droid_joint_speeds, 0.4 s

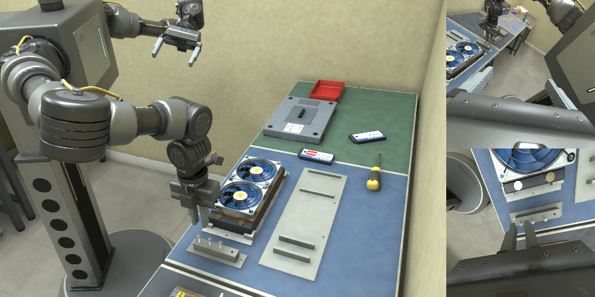R joints 99 58 -118 114 -69 -4 -101, 441 -400 83, 1 0 -100, 91 -42 1, 17. L joints 58 40 -34 133 -64 27 -84, 349 70 337, -28 -88 -38, -95 20 24, 110. Torso joints 755. Base. Camera 553 -1069 717, -5 84 -54, 100 2 -7

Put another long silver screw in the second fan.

[-0.15, 0.03, -0.03, -0.08, 0.13, -0.10, -0.12, 0.85, 0.00, 0.00, 0.00, 0.01, 0.00, -0.01, 0.01, 0.00, 0.000, 0.000, 0.000, 0.000]
